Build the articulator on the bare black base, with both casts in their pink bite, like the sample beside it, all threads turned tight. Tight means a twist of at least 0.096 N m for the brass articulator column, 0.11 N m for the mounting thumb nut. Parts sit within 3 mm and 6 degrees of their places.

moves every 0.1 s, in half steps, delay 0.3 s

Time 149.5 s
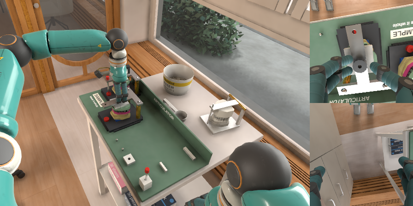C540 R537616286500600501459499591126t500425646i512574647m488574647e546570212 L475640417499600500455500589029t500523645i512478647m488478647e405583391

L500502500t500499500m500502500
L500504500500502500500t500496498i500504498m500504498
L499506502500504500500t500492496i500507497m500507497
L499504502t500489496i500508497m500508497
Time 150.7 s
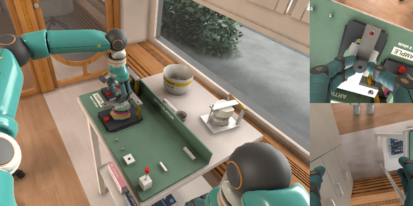C540 R537616286500600501459499591126t500425646i512574647m488574647e546570212 L475640417500600500432500573017t500517645i512483646m488483646e405582391

L502502501502618501500
L502502501502618501500
L503502499500618500500
L501502498500616500500
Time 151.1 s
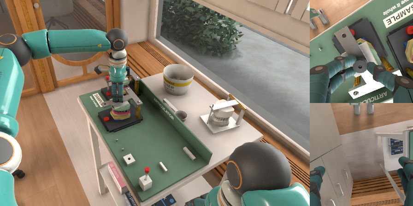C540 R537616286500600501459499591126t500425646i512574647m488574647e546570212 L475640417500600499512501599017t500517645i512483646m488483646e406582391

L501502498500618500500
L501502498500618500500
L501502498500618500500
L501502498500616500500
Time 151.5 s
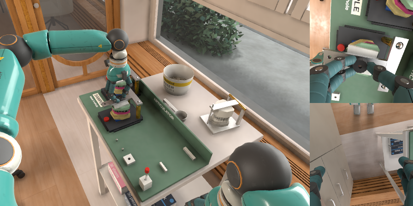C540 R537616286500600501459499591126t500425646i512574647m488574647e546570212 L476640417500600500584501555017t500517645i512483646m488484646e406583391

L499502497500616500500
L499502497500618500500
L499500497501610498500
L501500498499570497500
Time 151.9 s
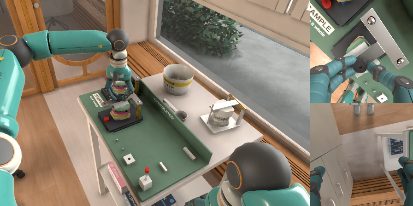C540 R537616286500600501459499591126t500425646i512574647m488574647e546570212 L476640417499600499596501471017t500517645i512483646m488484646e406583391

L500500500500526500500
hold
hold
L500500500498544499500t500487495i500511496m500508497
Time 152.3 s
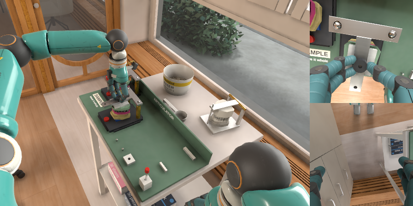C540 R537616286500600501459499591126t500425646i512574647m488574647e546570212 L476640417500600499560500420017t500517645i512483646m488484646e405583391

L500498500498588499500t500479490i500517493m500515494
L501498498500592500500t500474486i500523490m500519492
L500500500500582500500
L500498500500578500500i500522491m500519492
